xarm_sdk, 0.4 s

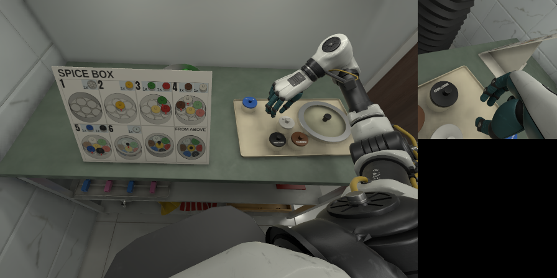R 396 -419 105, 1 12 -99, -2 99 12, 26, tips 15 26 124, 24 67 125, 7 68 126, -10 40 66, -21 39 59. Base. Camera 98 -33 591, 48 -22 -85, -37 -93 3
arm.set_servo_cartesian([396.0, -419.2, 104.9, 173.2, 0.6, -178.9])
arm.set_gripper_position(234)
arm.move_thumb(15.4, 26.0, 124.5)
arm.move_index(24.2, 67.2, 125.1)
arm.move_middle(6.6, 67.7, 125.8)
arm.move_ring(-9.8, 40.3, 66.2)
arm.move_little(-21.0, 39.3, 59.3)
base.move(0.0, 0.0, 0.0)

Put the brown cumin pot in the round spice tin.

arm.set_servo_cartesian([308.6, -471.3, 97.0, 172.1, -0.2, -162.6])
arm.move_thumb(15.6, 25.9, 124.5)
arm.move_index(24.1, 67.2, 125.1)
arm.move_ring(-9.9, 40.1, 65.7)
arm.move_little(-21.4, 39.3, 58.6)
base.move(0.1, 0.1, 0.0)
